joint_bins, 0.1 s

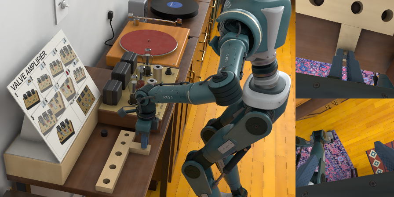R joints 50 117 -33 131 -64 94 -157, 243 -409 1072, 0 0 -100, 0 -100 0, 110. L joints 99 105 -126 114 76 -66 25, 256 490 799, -1 0 -100, 19 -98 0, 9. Torso joints 382. Base. Camera -240 1680 1848, 32 -77 -55, -91 -41 4

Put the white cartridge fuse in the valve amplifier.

128 128 128 128 128 128 128 255 129 131 133 130 129 123 127 0 128 128 128 128
